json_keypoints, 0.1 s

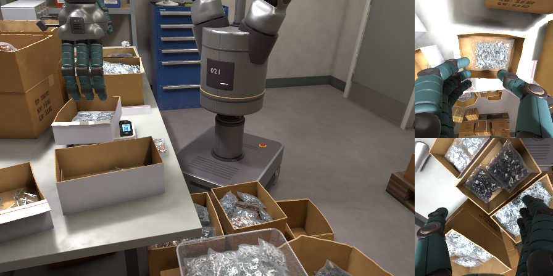R 484 -532 1006, 0 0 -100, 0 100 0, 202, tips 0 -119 232, 37 116 235, 0 116 235, -37 116 235. L 880 -68 924, 2 2 -100, -81 -59 -3, 74, tips 0 53 232, 37 -50 234, 0 -50 234, -37 -50 234. Camera 1512 672 1239, -78 -42 -46, -49 87 3
{"right": {"points": [484.1, -532.5, 1126.1, 483.9, -643.2, 1006.0, 483.9, -421.5, 1006.3], "thumb": [0.0, -119.0, 232.1], "index": [36.8, 116.3, 234.7], "middle": [0.0, 116.3, 234.7], "ring": [-36.8, 116.3, 234.7]}, "left": {"points": [877.3, -70.1, 1044.2, 842.1, -95.8, 922.8, 918.2, -39.9, 925.7], "thumb": [0.0, 52.8, 231.5], "index": [36.8, -49.9, 234.3], "middle": [0.0, -49.9, 234.3], "ring": [-36.8, -49.9, 234.3]}}

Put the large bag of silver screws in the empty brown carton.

{"right": {"points": [484.1, -532.3, 1125.3, 484.0, -643.1, 1005.3, 483.9, -421.4, 1005.4]}, "left": {"points": [876.2, -73.8, 1038.8, 840.9, -99.5, 917.5, 917.1, -43.6, 920.3], "thumb": [0.0, 52.8, 231.6]}}
